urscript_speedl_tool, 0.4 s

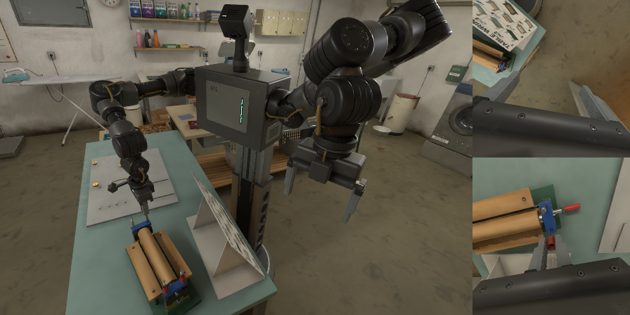R -322 648 652, 0 100 0, -62 0 79, 16. L 176 312 353, 0 100 0, 79 0 -62, 110. Base. Camera 1668, 2 52 85, 100 -5 0

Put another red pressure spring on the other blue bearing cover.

speedl(in_tool([-0.001, -0.001, 0.097, 0.00, 0.00, 0.00]), a=5) # right
rq_move(239) # right
speedl(in_tool([0.000, 0.000, 0.000, 0.00, 0.00, 0.00]), a=5) # left
rq_move(0) # left
set_base([0.000, 0.000, 0.000])
